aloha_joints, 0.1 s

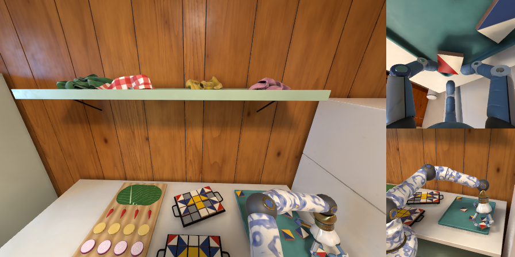R joints 4 73 -71 81 56 68 -5, 426 -405 37, -18 -16 -97, 33 -94 9, 40, tips 0 -34 136, 23 16 132, -19 11 129. Torso joints 503. Base. Camera 33 154 768, 93 3 -35, 4 -100 0
[0.078, 1.267, -1.238, 1.414, 0.981, 1.185, -0.079, 0.28, 0.000, -0.034, 0.136, 0.023, 0.016, 0.132, -0.019, 0.011, 0.129, 0.503, 0.000, 0.000, 0.000]

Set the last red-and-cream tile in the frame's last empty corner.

[0.019, 1.237, -1.267, 1.456, 0.966, 1.210, -0.054, 0.17, 0.000, -0.026, 0.131, 0.018, 0.008, 0.130, -0.018, 0.010, 0.129, 0.503, 0.000, 0.000, 0.000]
